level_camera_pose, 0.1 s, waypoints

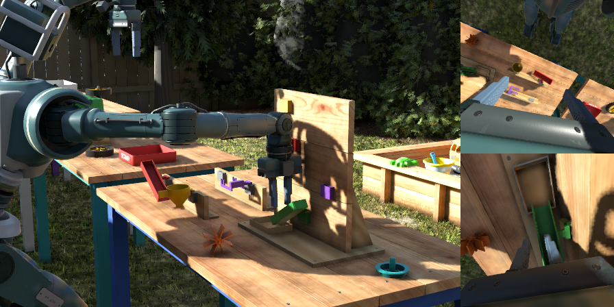R 130 480 1764, 3 100 -3, 90 -2 44, 29. L -309 96 2054, 0 100 0, -60 0 80, 110. Base. Camera 594, 0 19 98, 100 1 0
R533620691503600497590498544029 L423524763500600500440500580110 B500500500

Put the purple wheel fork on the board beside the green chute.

R525618701513599503596486523030
